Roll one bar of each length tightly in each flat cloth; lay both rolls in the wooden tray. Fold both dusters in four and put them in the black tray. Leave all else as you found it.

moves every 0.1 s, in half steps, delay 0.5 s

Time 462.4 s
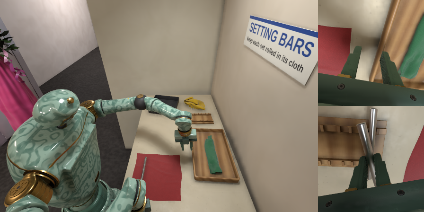C535 R472676316500600500470500596014e432620256 L530674396514599499598486489035e467624443

R501502556500464500500
R501504556499464498500
R501504554500462500500
R501504554502462499500
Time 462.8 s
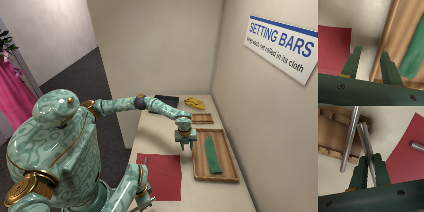C535 R473675327500600500448500585014e439619262 L530674396514599499598486489035e467624443

R501502556502464499500
R501504556500464500500
R500504557500462500500
R501502554501464497500
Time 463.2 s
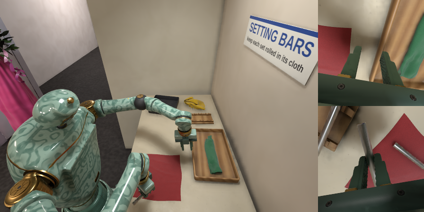C535 R473676340500600500425500566014e448621273 L530674396514599499598486489035e467624443

R501504554501464497500
R501510556500464500500
R502518558500468500500
R500542559500476500500
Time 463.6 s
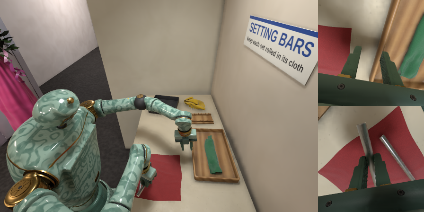C535 R473677350500600500411500546014e452623281 L530674396514599499598486489035e467624443

R500560552501484497500
R500544532
hold
R497500499500500500500
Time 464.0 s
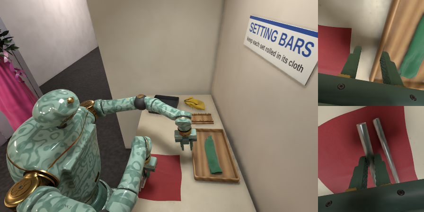C535 R474679362500600500402500521014e457625291 L530674396514599499598486489035e467624443

hold
hold
hold
R498502501e500512500
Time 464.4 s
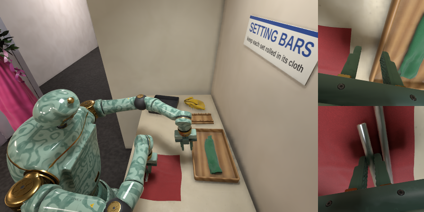C535 R474688373500600500400500508014e459633301 L530674396514599499598486489035e467624443

R498508501e499516498
R500510500
R500510500
R498510501
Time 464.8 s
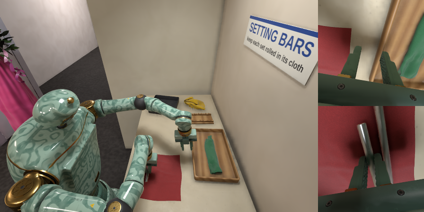C535 R474689373500600500400500508014e459633301 L530674396514599499598486489035e467624443

R498506501
R498504501
R498502501
R497502499
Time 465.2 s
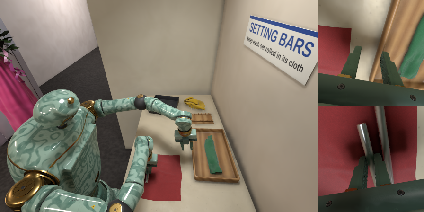C535 R474691373500600500400500508014e459636301 L530674396514599499598486489035e467624443

hold
hold
R500498500
hold
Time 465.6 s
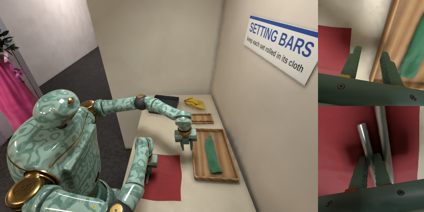C535 R474692373500600500400500508014e459637301 L530674396514599499598486489035e467624443

hold
R498498501
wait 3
R498500501500500500510
R498500501500500500505
hold
hold
R500498500
hold
